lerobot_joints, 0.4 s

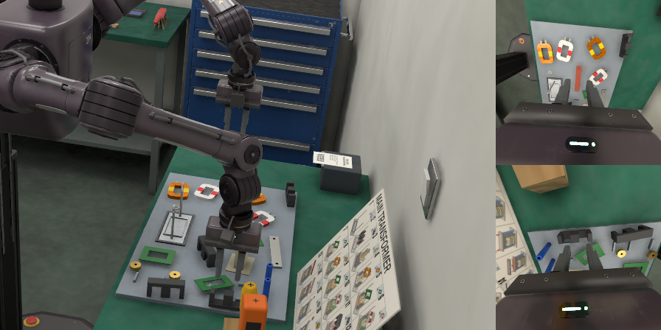R joints 105 37 -126 85 -64 14 46, 543 -255 94, -1 0 -100, -100 -2 1, 30. L joints 130 32 -129 104 -67 28 67, 487 167 233, 0 0 -100, 100 0 0, 30. Torso joints 740. Base. Camera 618 -1462 975, -5 89 -46, 99 11 12
{"right_j1.pos": 104.9, "right_j2.pos": 37.3, "right_j3.pos": -126.0, "right_j4.pos": 84.5, "right_j5.pos": -64.4, "right_j6.pos": 14.2, "right_j7.pos": 45.7, "right_grip.pos": 27, "left_j1.pos": 129.7, "left_j2.pos": 31.6, "left_j3.pos": -128.7, "left_j4.pos": 104.2, "left_j5.pos": -66.6, "left_j6.pos": 28.3, "left_j7.pos": 67.1, "left_grip.pos": 27, "t1.pos": 739.9, "forward.pos": 0.0, "left.pos": 0.0, "turn_left.pos": 0.0}

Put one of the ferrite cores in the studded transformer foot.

{"right_j1.pos": 103.4, "right_j2.pos": 37.2, "right_j3.pos": -126.6, "right_j4.pos": 82.2, "right_j5.pos": -63.0, "right_j6.pos": 14.0, "right_j7.pos": 44.0, "right_grip.pos": 27, "left_j1.pos": 129.7, "left_j2.pos": 31.6, "left_j3.pos": -128.7, "left_j4.pos": 104.2, "left_j5.pos": -66.6, "left_j6.pos": 28.3, "left_j7.pos": 67.1, "left_grip.pos": 27, "t1.pos": 740.0, "forward.pos": -0.1, "left.pos": 0.0, "turn_left.pos": 0.0}
